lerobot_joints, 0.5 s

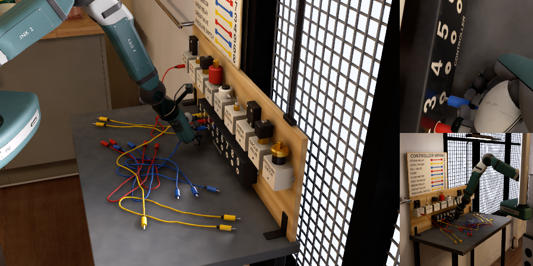R joints -40 53 105 -11 135, 527 413 54, 34 84 -42, 26 -52 -82, 1, tips 18 35 105, 18 57 108, 7 46 62. Torso joints 732. Base. Camera 722 -908 808, -12 86 -50, 99 14 0
{"j1.pos": -40.3, "j2.pos": 52.5, "j3.pos": 104.7, "j4.pos": -11.3, "j5.pos": 135.0, "grip.pos": 2, "thumb_x.pos": 17.5, "thumb_y.pos": 35.0, "thumb_z.pos": 105.2, "index_x.pos": 18.4, "index_y.pos": 57.2, "index_z.pos": 108.1, "middle_x.pos": 6.6, "middle_y.pos": 45.7, "middle_z.pos": 61.9, "t1.pos": 731.8, "forward.pos": 0.0, "left.pos": 0.0, "turn_left.pos": 0.0}

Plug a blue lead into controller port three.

{"j1.pos": -40.0, "j2.pos": 53.1, "j3.pos": 102.1, "j4.pos": -8.0, "j5.pos": 135.3, "grip.pos": 0, "thumb_x.pos": 20.1, "thumb_y.pos": 46.1, "thumb_z.pos": 100.0, "index_x.pos": 21.4, "index_y.pos": 45.4, "index_z.pos": 101.0, "middle_x.pos": 6.7, "middle_y.pos": 45.5, "middle_z.pos": 62.1, "t1.pos": 731.8, "forward.pos": 0.1, "left.pos": 0.0, "turn_left.pos": 0.0}
